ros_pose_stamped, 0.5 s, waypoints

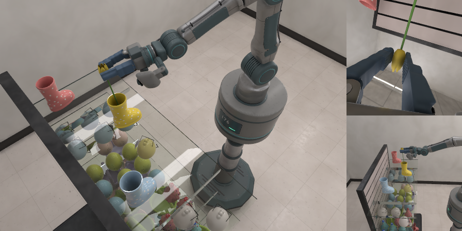R 676 -208 463, 94 -30 -16, 30 95 -2, 26. Camera 935 396 1068, -41 -44 -80, -73 68 0
pose: {position: {x: 0.6761, y: -0.2081, z: 0.4634}, orientation: {x: 0.112, y: 0.754, z: -0.105, w: 0.638}}
gripper: {position: 0.0265}

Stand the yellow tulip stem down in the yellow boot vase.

pose: {position: {x: 0.6866, y: -0.2117, z: 0.4133}, orientation: {x: 0.115, y: 0.774, z: -0.102, w: 0.614}}
gripper: {position: 0.0244}
